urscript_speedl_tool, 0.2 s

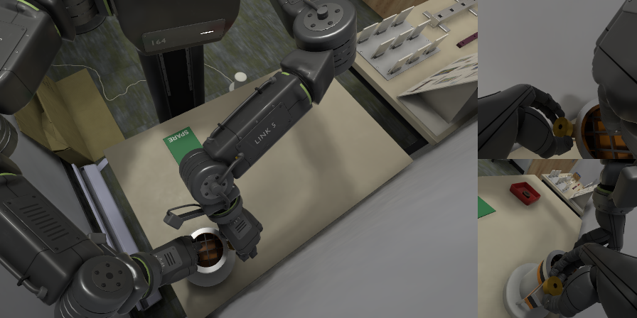R -61 553 46, 0 100 0, 86 0 51, 24, tips 13 21 104, 20 57 105, 5 57 105, -8 34 55, -18 32 50. L 49 554 69, 0 100 0, -72 0 70, 24, tips 13 -20 104, 20 -58 105, 6 -56 105, -8 -34 55, -18 -33 50. Base. Camera 722, 9 90 42, 99 -10 0

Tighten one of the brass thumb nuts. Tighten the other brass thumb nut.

speedl(in_tool([0.003, -0.004, 0.005, -0.01, 0.00, 0.17]), a=5) # right
rq_move(193) # right
set_thumb([0.001, 0.012, 0.005]) # right
set_index([0.000, -0.014, 0.000]) # right
set_middle([-0.003, 0.015, 0.001]) # right
set_ring([0.000, 0.000, 0.000]) # right
set_little([0.000, 0.000, 0.000]) # right
speedl(in_tool([0.001, 0.003, -0.001, 0.00, 0.00, 0.18]), a=5) # left
rq_move(181) # left
set_thumb([0.000, 0.013, 0.000]) # left
set_index([0.000, 0.013, 0.000]) # left
set_middle([0.000, 0.000, 0.000]) # left
set_ring([0.000, 0.000, 0.000]) # left
set_little([0.000, 0.000, 0.000]) # left
set_base([0.000, 0.000, 0.00])
